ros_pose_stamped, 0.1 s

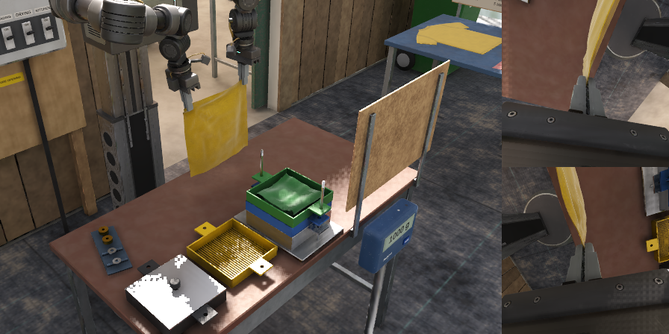R 357 -68 301, 2 15 -99, 100 -7 1, 2. L 360 169 315, 0 0 -100, -100 -10 0, 2. Base. Camera 1528 -982 1049, -58 60 -55, 71 70 1
right_pose: {position: {x: 0.3568, y: -0.0684, z: 0.3014}, orientation: {x: -0.728, y: -0.681, z: -0.059, w: 0.048}}
right_gripper: {position: 0.0019}
left_pose: {position: {x: 0.3599, y: 0.1691, z: 0.3150}, orientation: {x: -0.741, y: 0.671, z: -0.002, w: 0.001}}
left_gripper: {position: 0.0019}
base: {forward: 0.0000, left: 0.0000, turn_left: 0.000}

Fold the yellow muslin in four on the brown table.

right_pose: {position: {x: 0.3523, y: -0.0769, z: 0.3064}, orientation: {x: -0.702, y: -0.710, z: -0.035, w: 0.040}}
right_gripper: {position: 0.0005}
left_pose: {position: {x: 0.3511, y: 0.1681, z: 0.3079}, orientation: {x: -0.711, y: 0.703, z: -0.002, w: 0.001}}
left_gripper: {position: 0.0000}
